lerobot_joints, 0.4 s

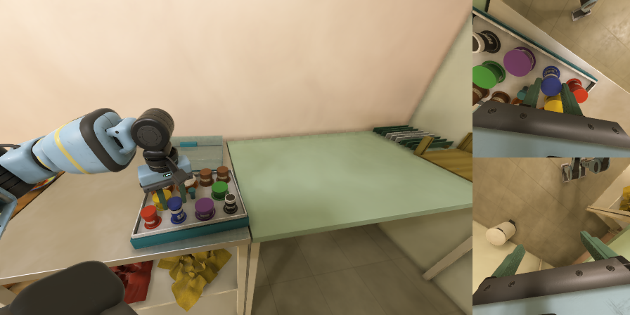R joints 38 126 25 112 136 -101 33, 339 -369 337, 0 0 -100, 0 100 0, 110. L joints 114 73 -70 124 95 -102 110, 408 348 108, 0 0 -100, -85 52 0, 38. Torso joints 347. Base. Head 30 32. Camera 212 44 450, 74 42 -53, 49 -87 0
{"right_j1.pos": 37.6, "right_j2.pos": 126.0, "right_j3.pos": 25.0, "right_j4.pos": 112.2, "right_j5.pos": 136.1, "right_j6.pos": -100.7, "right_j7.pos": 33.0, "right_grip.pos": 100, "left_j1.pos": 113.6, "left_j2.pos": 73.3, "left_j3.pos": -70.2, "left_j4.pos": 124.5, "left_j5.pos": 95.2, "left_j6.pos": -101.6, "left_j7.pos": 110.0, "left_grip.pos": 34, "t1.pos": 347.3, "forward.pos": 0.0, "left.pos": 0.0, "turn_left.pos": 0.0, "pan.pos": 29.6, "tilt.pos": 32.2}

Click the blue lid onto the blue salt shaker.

{"right_j1.pos": 37.6, "right_j2.pos": 126.0, "right_j3.pos": 25.0, "right_j4.pos": 112.2, "right_j5.pos": 136.1, "right_j6.pos": -100.7, "right_j7.pos": 33.0, "right_grip.pos": 100, "left_j1.pos": 112.7, "left_j2.pos": 73.8, "left_j3.pos": -70.5, "left_j4.pos": 124.8, "left_j5.pos": 94.6, "left_j6.pos": -100.6, "left_j7.pos": 109.7, "left_grip.pos": 27, "t1.pos": 347.3, "forward.pos": 0.1, "left.pos": 0.1, "turn_left.pos": 0.0, "pan.pos": 29.5, "tilt.pos": 32.2}
